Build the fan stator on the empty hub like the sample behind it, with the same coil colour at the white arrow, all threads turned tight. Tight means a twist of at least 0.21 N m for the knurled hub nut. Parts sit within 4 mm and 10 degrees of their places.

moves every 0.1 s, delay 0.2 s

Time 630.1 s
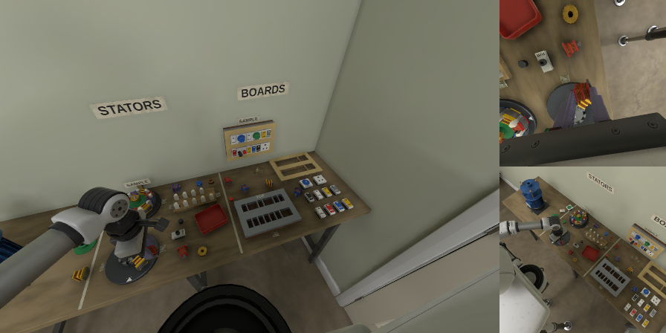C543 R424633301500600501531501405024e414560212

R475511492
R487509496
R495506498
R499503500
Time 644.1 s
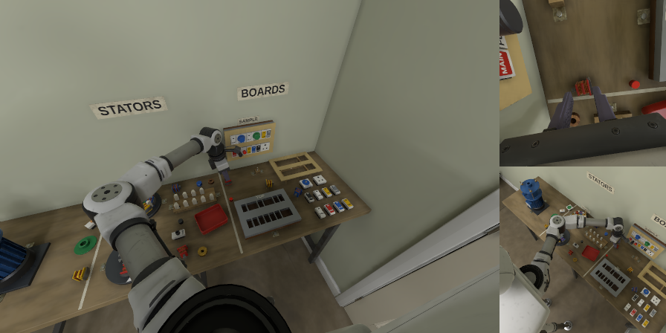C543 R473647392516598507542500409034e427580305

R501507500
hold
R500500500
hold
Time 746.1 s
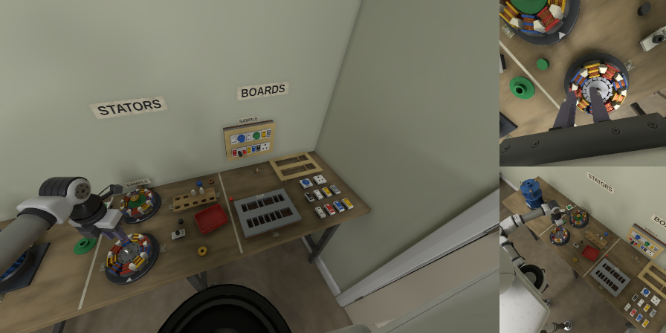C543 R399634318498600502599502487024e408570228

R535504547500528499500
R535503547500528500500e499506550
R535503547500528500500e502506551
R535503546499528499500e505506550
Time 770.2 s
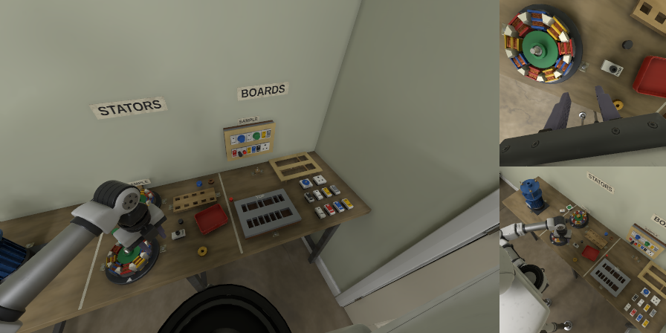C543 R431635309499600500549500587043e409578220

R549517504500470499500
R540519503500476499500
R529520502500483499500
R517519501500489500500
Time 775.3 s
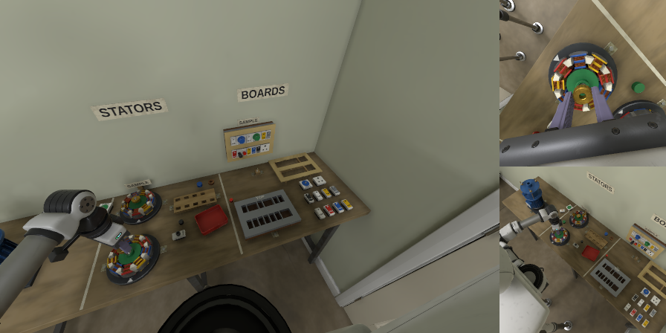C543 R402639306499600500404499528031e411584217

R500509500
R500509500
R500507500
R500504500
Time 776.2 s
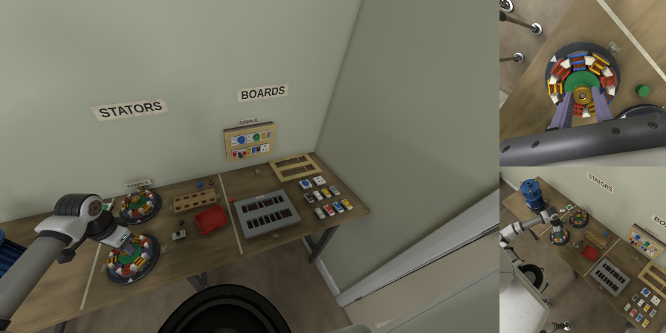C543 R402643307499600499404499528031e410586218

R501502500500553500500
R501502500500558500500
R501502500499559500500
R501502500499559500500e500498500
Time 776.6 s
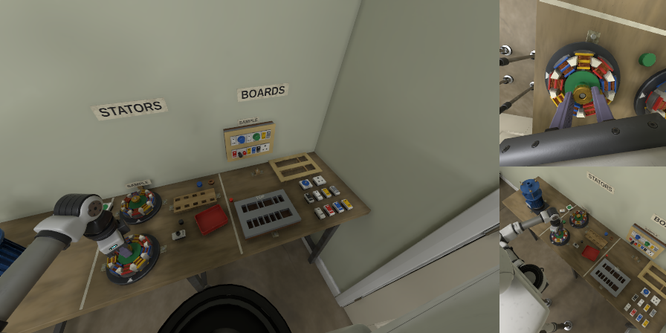C543 R402643307498600500437499578031e411584217

R501502500500559500500
R501501500500559500500
R501501500499559500500
R501501500499559500500
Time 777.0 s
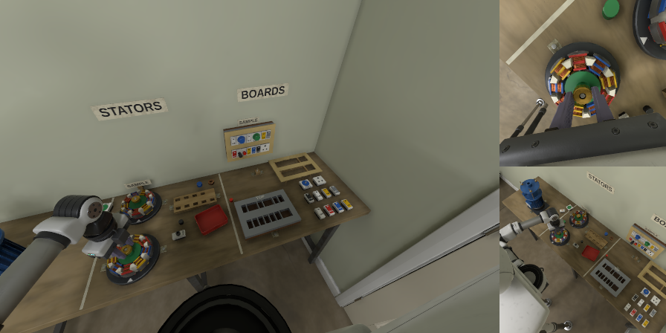C543 R402643307498600501530499595031e411581216

R501501500499559500500e500498499
R501501500499559500500
R501501500499559500500
R501501500499558500500
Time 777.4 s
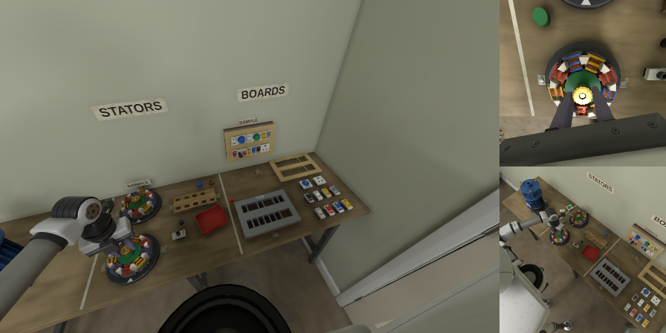C543 R402643307499600502588500547031e411580216

R501501500500558500500e500500500
R501501500500559500500
R501501500500559500500
R501501500500558500500
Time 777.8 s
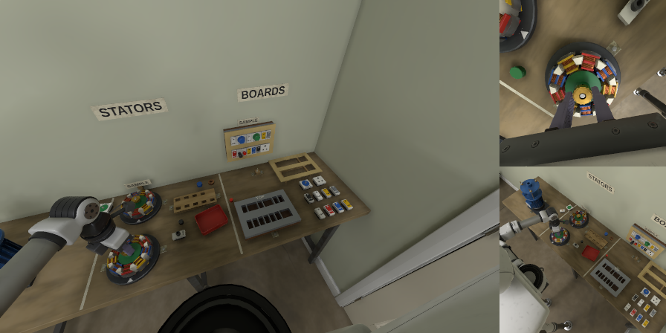C543 R402644306500600502593500462031e411579216

R501501500499558500500e499500503
R501501500499559500500
R501501500500559500500
R501501500499558500500
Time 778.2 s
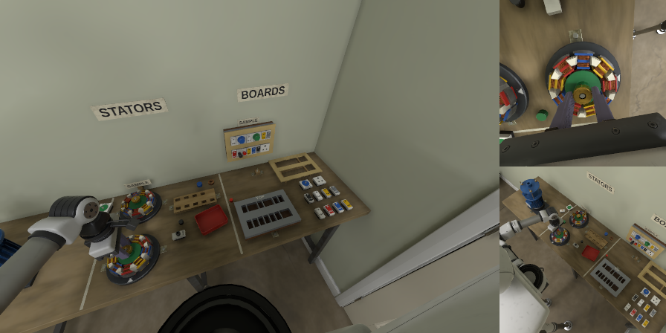C543 R401643307501600501530500405031e410578217

R501501500499558500500
R501501500499559500500
R501500500499557500500e499501503
R501500500499548500500
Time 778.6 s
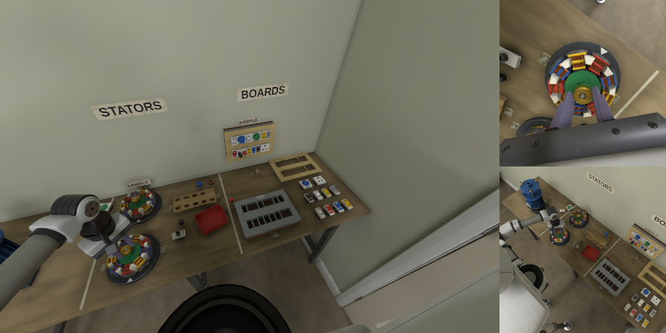C543 R402643307501600500446500416031e410577217

R501500500500537500500
R501500500500522501500
hold
hold
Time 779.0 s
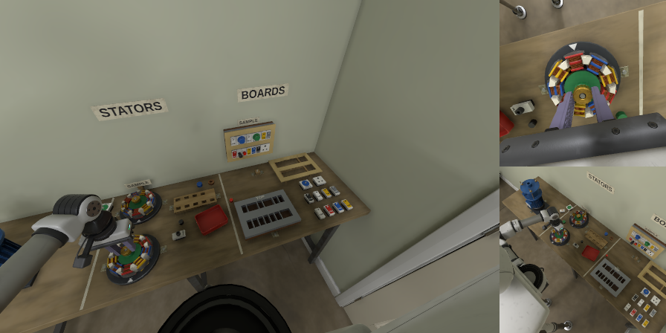C543 R402644307500600499403500477031e410577218

hold
R500500500500499500511
hold
hold
hold
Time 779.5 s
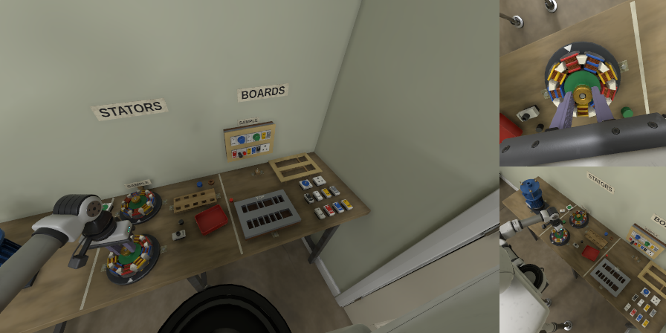C543 R402644307500600499402500479031e410577218

R500500500
hold
R500500500500492500500
R500500500500479500500
R500500499500464500500
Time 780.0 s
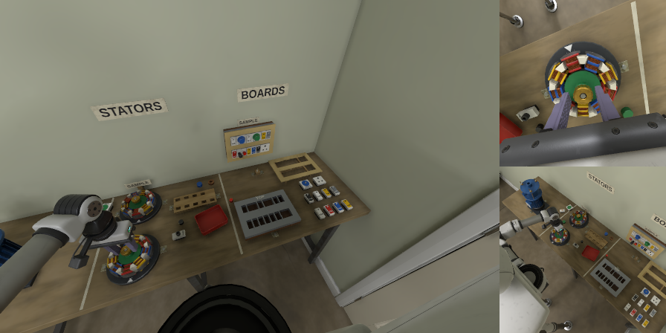C543 R402644307500600499403500478042e410577218

R500500499500451500500
R500500500500444500500
R500500500500443500500e499504498
R500500500501443500500
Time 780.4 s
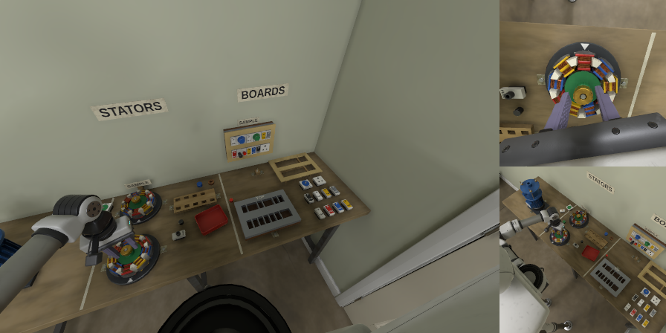C543 R402644307500600499432500426042e410577218

R500500500501442500500
R500500500500442500500
R500500500500442500500e500503500
R500500500500442500500
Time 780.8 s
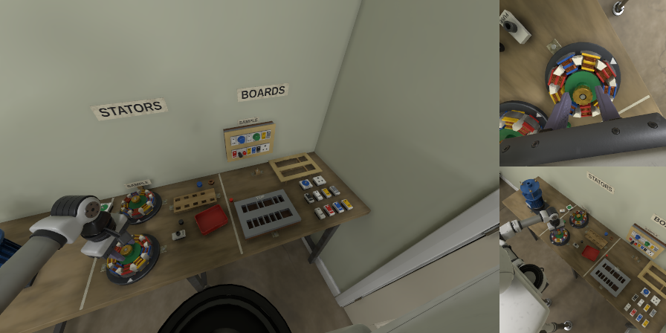C543 R402644307501600501512501401042e410578217

R500500500500442500500
R500499500500442501500
R501500500500442501500
R500500500501443500500e501508499
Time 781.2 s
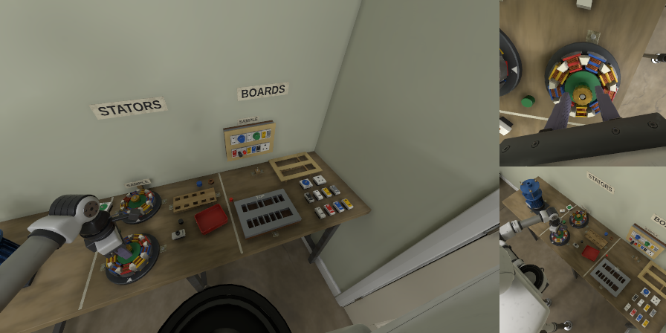C543 R402643307500600501578500437042e410577217

R500500500501443500500
R500501500500442500500
R500501500500442500500
R500500500500442500500
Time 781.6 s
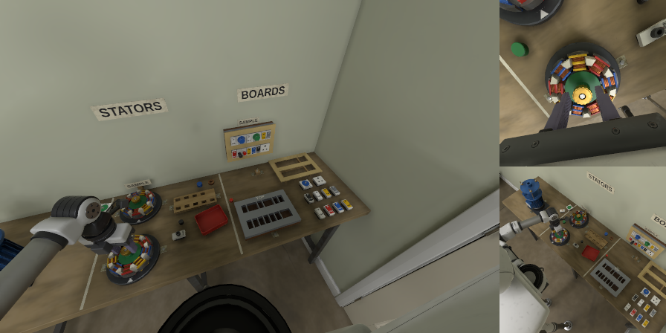C543 R402644307499600501598500519042e411580216

R500500500500442500500
R500500501500442500500e500508500
R500500500501442500500
R500500500501442500500
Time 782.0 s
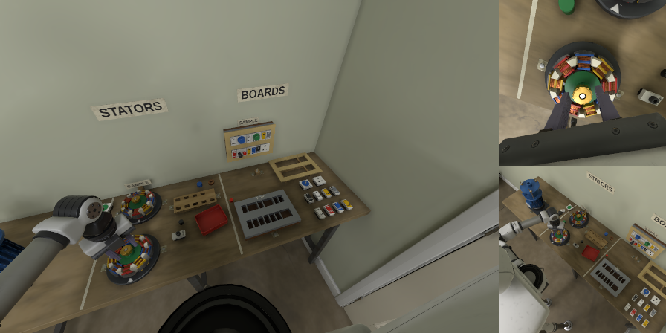C543 R402644307499600500539500592042e411582217

R500499500500443500500
R500500500500443500500
R500500500500442500500
R500500500500447500500
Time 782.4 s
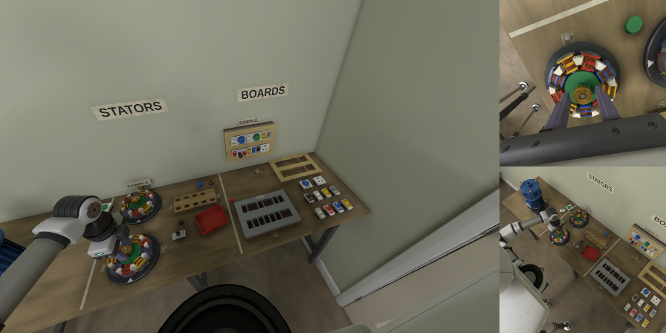C543 R402643307499600500455499589042e411584217

R500500500500457500500
R500500500501471500500
R500500500501487500500
R500500500500497500500
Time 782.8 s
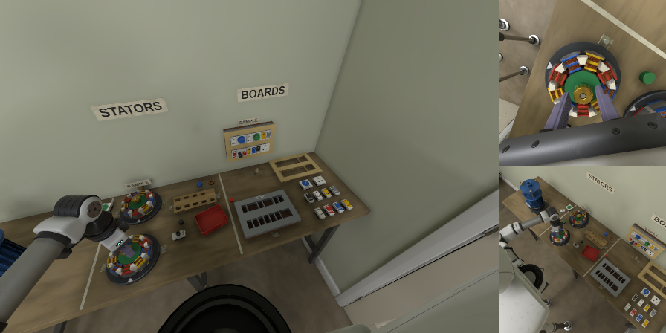C543 R402644307499600500409499542042e411585217

hold
hold
R500500500500500500460
R500500500500500500460
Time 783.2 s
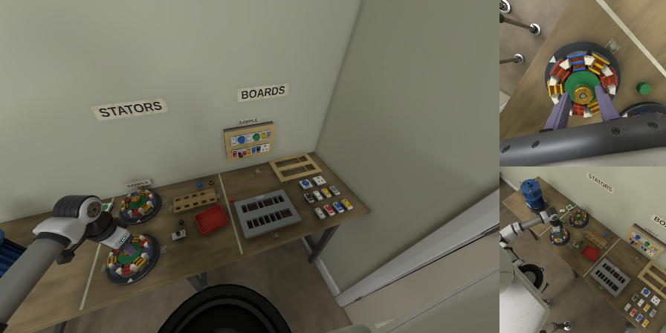C543 R402644307499600500405499531042e411585217

R500500500500500500460
hold
hold
R501500500500500500469
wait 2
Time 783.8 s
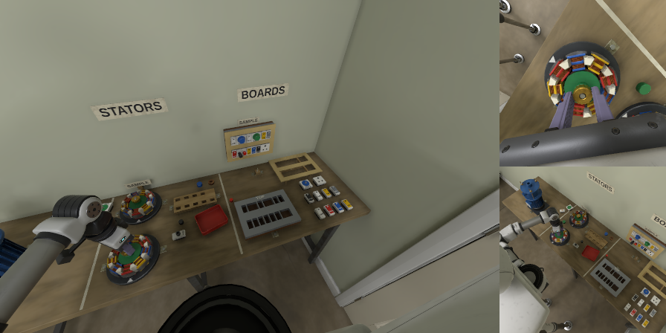C543 R402644307499600501405499531031e411585217

R501500499500508500500
R501500499500522500500e500500501
R501500499499537500500
R500500499499549500500
R500500499499556500500
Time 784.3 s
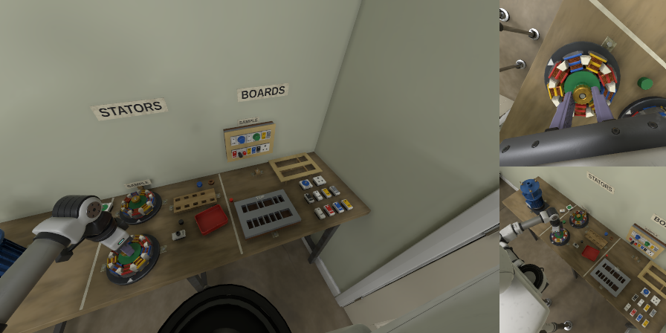C543 R402643307499600501410499545031e411585216

R500500499499558500500e500498500
R500500499499558500500
R500500500499558500500
R500500500499558500500
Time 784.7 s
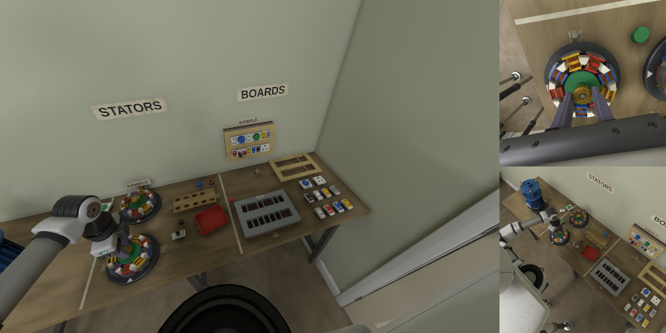C543 R402643307499600501480499598031e411583216

R499500500499558500500
R499500500499558500500e499496503
R499500500499558501500
R499500500499558501500
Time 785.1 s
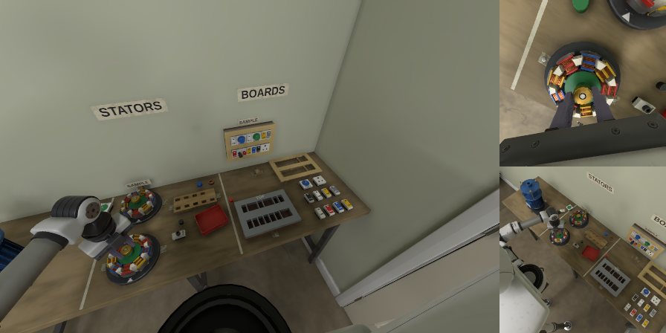C543 R402643307500600501553499585031e411581216

R500500500499558501500
R500500501500558501500e500499500
R500500501500558501500
R500500501500557501500
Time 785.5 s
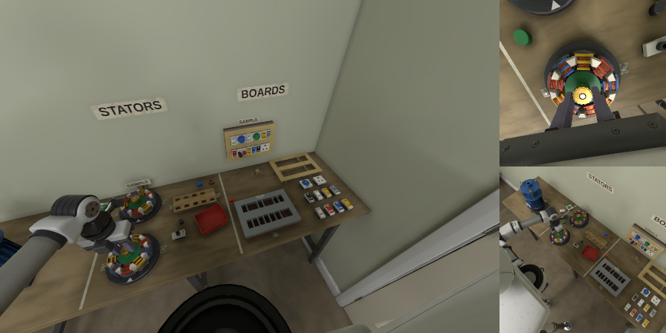C543 R402643306500600500599500514031e410579217

R500500501500557500500
R500500501500558500500e500499500
R500500501500558500500
R501500500500558500500
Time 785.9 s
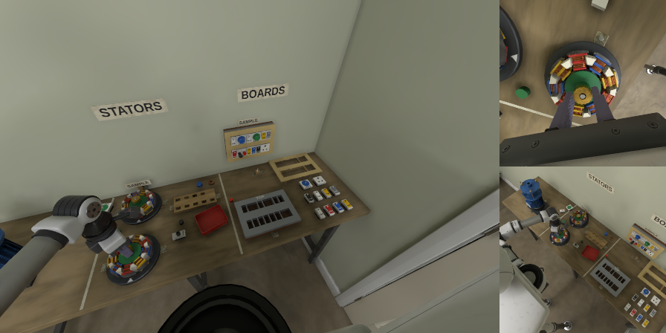C543 R402644307500600500567500426031e410578217

R501500500500558500500
R501500500499558500500e499500500
R501500500499558500500
R501500500499558500500
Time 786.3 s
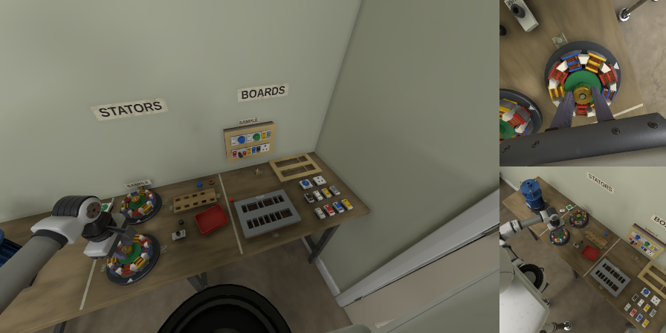C543 R402644307499600501486500401031e410577217

R501500500499558500500
R501500500499553500500e499501501
R500500499499544500500
R500500499499529500500
